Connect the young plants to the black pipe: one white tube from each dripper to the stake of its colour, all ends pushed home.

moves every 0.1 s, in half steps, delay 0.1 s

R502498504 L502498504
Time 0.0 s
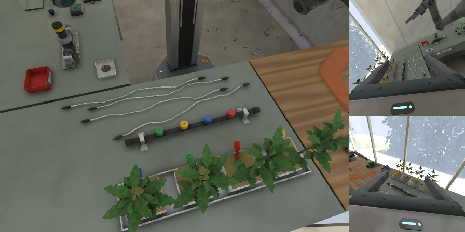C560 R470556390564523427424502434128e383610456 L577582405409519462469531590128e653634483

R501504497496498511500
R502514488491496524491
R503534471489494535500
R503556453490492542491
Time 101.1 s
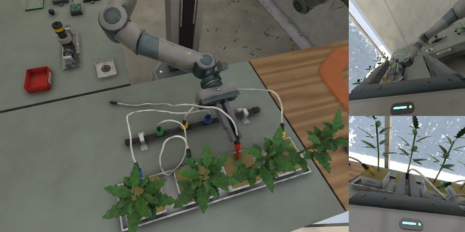C560 R542638306533518407407493465010e444611404 L577582406409519462469531590128e653634483

R496526486
hold
hold
hold
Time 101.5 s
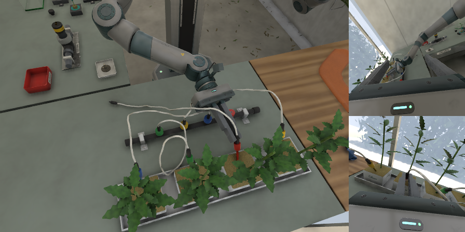C560 R542638306541518410411487457010e441609404 L577582405409519462469531590128e653634483

R498518490
R499508494503500501500
R500500500500500500500
R499492503
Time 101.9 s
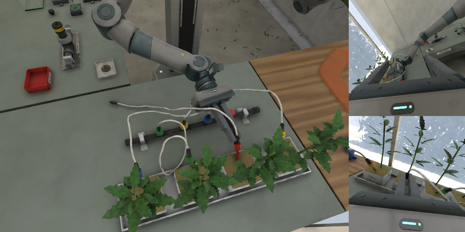C560 R542638306541518411411487457010e441609404 L577582405409519462469531590128e653634483

R500490504499500498500
hold
hold
hold
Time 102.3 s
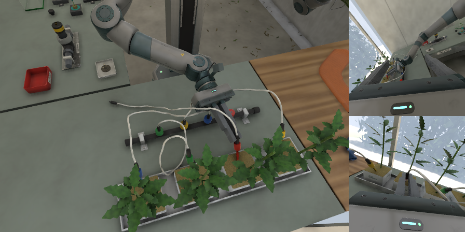C560 R542638306541518410411487457010e440609405 L577582404409519462469531590128e653634483

hold
R501494502498500501517
R499492503
R496476511
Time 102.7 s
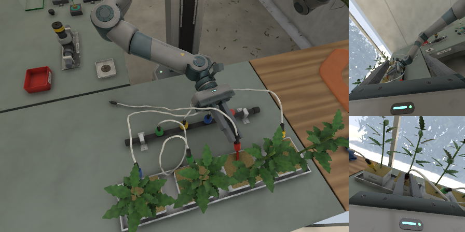C560 R542637305540518410411487457027e440609405 L577582405409519462469531590128e653634483

R489456520
R478426536499496498500
R469408550497492499500
R460404563489482496500
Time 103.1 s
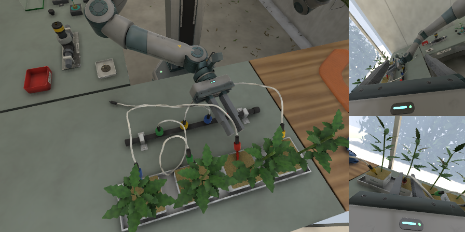C560 R540629310542518411411487456027e436605405 L577582405409519462469531590128e653634483

R456408569484470494500
R449418572479462492500
R446426576480460494500
R437434582482462499500
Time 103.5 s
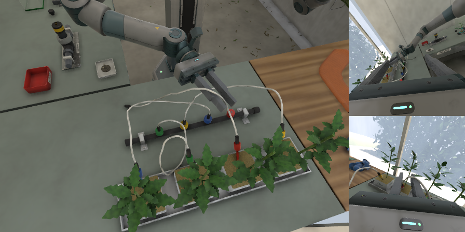C560 R531613321557508418420485442027e419598411 L577582405409519462469531590128e653634483

R431438587483464505500
R422446591486466513500
R416452593487468516500
R410462594490470522500
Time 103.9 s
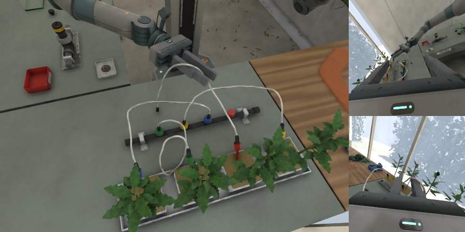C560 R518603336573504432435476428027e399592425 L577582405409519462469531590128e653634483

R408470590491474526500
R421476574495480524500
R439488555498486520500
R454494540498490516500
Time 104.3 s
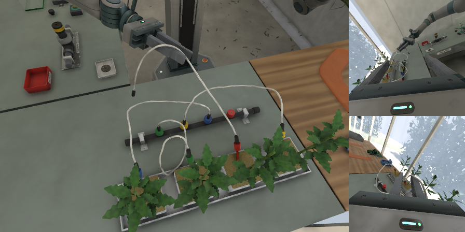C560 R503598351581512443450465421027e384579441 L577582405409519462469531590128e653634483

R460500533497490514500
R460500533499492513500
R456502534501492517500
R451504539502494521500
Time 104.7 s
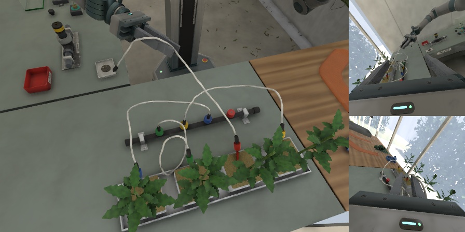C560 R496599356583519447458460419027e379572449 L577582404409519462469531590128e653634483

R447508538503494523500
R442512538504496524500
R430520539507496532500
R417530540508494538500
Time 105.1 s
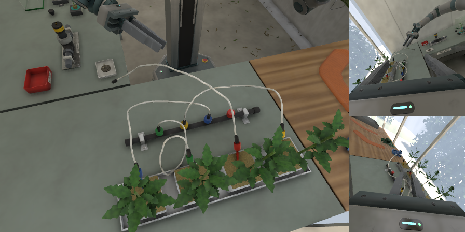C560 R486601363581532451467456416027e374572458 L577582405409519462469531590128e653634483

R410540539512496543500
R410548533516498543500
R413554525519500544500
R418558518519500544500
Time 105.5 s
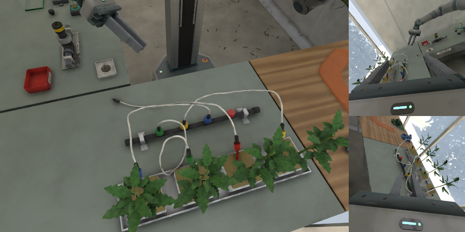C560 R469609369571555456480456412027e371575467 L577582405409519462469531590128e653634483

R424562511520502541500
R430564504522504541500
R436566497524506540500
R440568493525506542500
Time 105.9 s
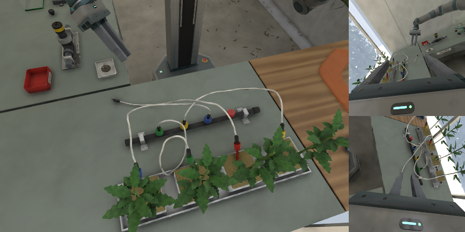C560 R455620370553576464489464407027e371574466 L577582405409519462469531590128e653634483

R446568491524508540500
R451566487524510540500
R456566484524510540500
R460564483524510540500
